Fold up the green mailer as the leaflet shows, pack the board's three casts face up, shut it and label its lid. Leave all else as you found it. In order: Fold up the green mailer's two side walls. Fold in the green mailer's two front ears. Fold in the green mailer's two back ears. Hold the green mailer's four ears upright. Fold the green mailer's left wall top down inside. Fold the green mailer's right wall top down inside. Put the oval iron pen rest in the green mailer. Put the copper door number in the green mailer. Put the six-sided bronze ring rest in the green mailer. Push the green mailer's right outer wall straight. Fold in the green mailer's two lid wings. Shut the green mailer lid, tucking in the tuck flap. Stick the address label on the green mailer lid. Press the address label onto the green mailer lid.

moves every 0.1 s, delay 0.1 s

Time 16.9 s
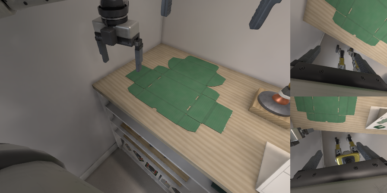C547 R523516303500600500592500461110e576474259 L482561340500600500592500461110e411515315 E524548

B500500436
L499500500 B500500444
B500500453
B500500464
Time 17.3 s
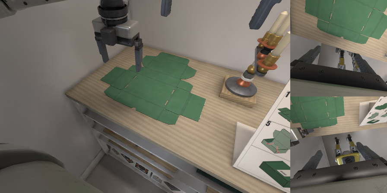C547 R523516303500600500592500461110e576474259 L481561340500600500592500461110e412515316 E524548

R499500500 L499500500 B500500475
B500500487
L498500500
R499500500
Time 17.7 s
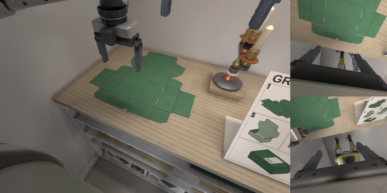C547 R523516303500600500592500461110e577474257 L481561340500600500592500461110e413515317 E524548

hold
hold
hold
R471500503494514518500 L489506511
R442498507488528535500 L478513523500500499496
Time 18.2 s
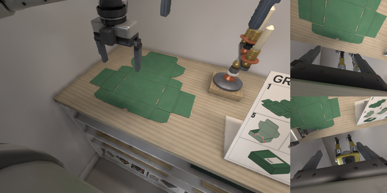C547 R521516303497600499591502459110e577475259 L481561341500600500592500461110e412516317 E524548

R434493513483534540500e506520517 L473517529
R439486515481535540497e508519514 L474516528499501499500
R447478518478536538500e510519512 L475514527
R456472522474535537500e510519511 L475515527500500500497
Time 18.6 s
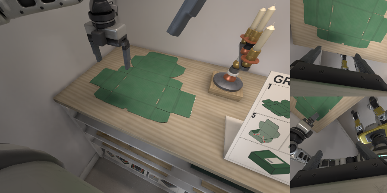C547 R498513307447584491557527422107e579481264 L471567351502600499592498460106e408519314 E524548

R466469529470534536500 L474515528500500499500
R475469534468533534500 L474515528
R485469539466532533500 L474515528
R494471543464531532497 L475515527500500500496
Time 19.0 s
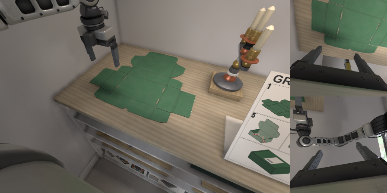C547 R482501319411545500501502400107e582489269 L459573362503600498592497460103e406522313 E524548

R503477547463530532500 L475515527500500499500
R510483549462529532500 L475515528
R518491551461527531500 L474515528e507503505
R524498552461526531500 L476515526500501499497e509502506
